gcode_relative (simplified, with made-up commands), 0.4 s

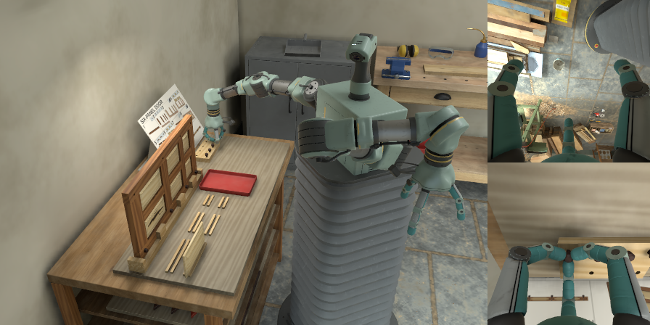R 307 -754 867, 0 0 -100, 91 41 0, 10, tips 0 -14 132, 11 6 132, -11 5 132. L 132 487 1283, 0 0 -100, 0 -100 0, 142, tips 0 82 147, 71 -41 147, -71 -41 147. Base. Camera 846 1193 2012, -28 -80 -53, -94 35 -3

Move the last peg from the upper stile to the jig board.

T1 G91 G1 X0.0 Y0.0 Z0.0 A0.0 B0.0 C0.0 S8.9
T1 M100 (thumb) 0.0 -6.2 3.3
T1 M100 (index) 8.4 4.4 5.1
T1 M100 (middle) -9.0 4.7 6.0
